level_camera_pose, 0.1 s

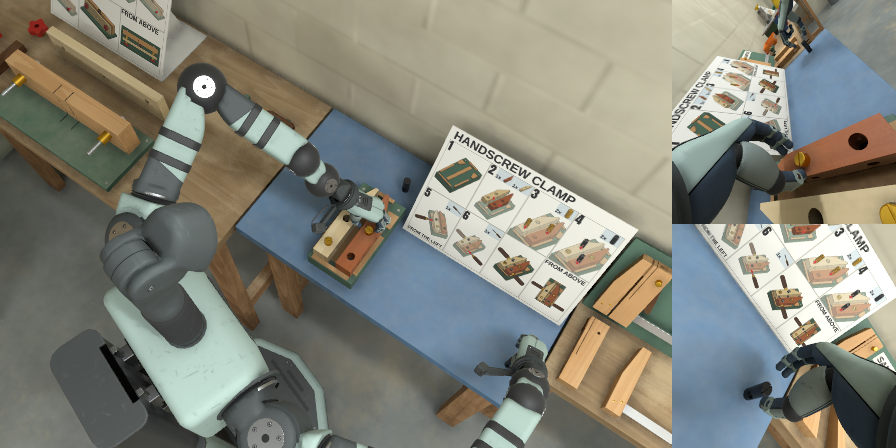R 384 1297 271, 0 100 1, 50 -1 87, 37, tips 13 14 104, 20 64 105, 6 65 105, -8 34 55. L 74 1259 558, 4 100 3, -99 3 16, 30, tips 13 -18 104, 20 -60 105, 6 -61 106, -8 -34 55. Base. Camera 2215, 0 91 41, 100 0 0
R596824318500600501550499587037t500500500i500500500m500500500r500500500 L518815389504600503401503516030t500500500i500500500m500500500r500500500 B500500500

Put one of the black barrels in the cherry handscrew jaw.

R595827316500600501550499587032t500505500i499498500m500498499r500500499 L513810396512599508401511512030t500501501m500501500
